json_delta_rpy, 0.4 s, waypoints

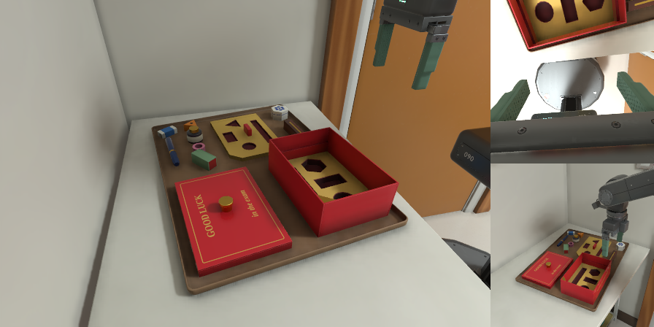R 428 -57 257, 0 0 -100, 0 -100 0, 110. Base. Camera 781 413 433, -14 -81 -58, -98 18 -2

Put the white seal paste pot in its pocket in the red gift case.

{"arm": {"position": {"x": 1.5, "y": -0.8, "z": -0.8}}, "base": {"forward": 72.0, "left": -81.2, "turn_left": 0.0}}
